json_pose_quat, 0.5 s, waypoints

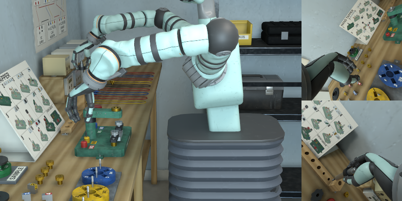R 553 -311 213, 0 -1 -100, 99 11 0, 20, tips 13 22 104, 20 55 106, 4 54 105. L 403 453 218, 0 0 -100, -94 34 0, 19, tips 13 -24 105, 20 -55 105, 5 -55 105. Base. Camera 127 1760 617, 6 -96 -26, -100 -6 -1
{"right": {"position": [0.553, -0.311, 0.213], "rotation": [0.002, 0.668, 0.744, -0.002], "gripper": 0.020, "thumb": [0.013, 0.022, 0.104], "index": [0.020, 0.055, 0.106], "middle": [0.004, 0.054, 0.105]}, "left": {"position": [0.403, 0.453, 0.218], "rotation": [0.000, 0.574, -0.819, 0.000], "gripper": 0.019, "thumb": [0.013, -0.024, 0.105], "index": [0.020, -0.055, 0.105], "middle": [0.005, -0.055, 0.105]}, "base": [0.000, 0.000, 0.000]}

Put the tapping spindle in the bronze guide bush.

{"right": {"position": [0.496, -0.198, 0.236], "rotation": [-0.002, 0.576, 0.818, -0.001], "gripper": 0.006, "thumb": [0.015, 0.040, 0.099], "index": [0.019, 0.045, 0.102], "middle": [0.005, 0.046, 0.102]}, "left": {"position": [0.403, 0.454, 0.218], "thumb": [0.012, -0.023, 0.104], "index": [0.020, -0.056, 0.105]}}
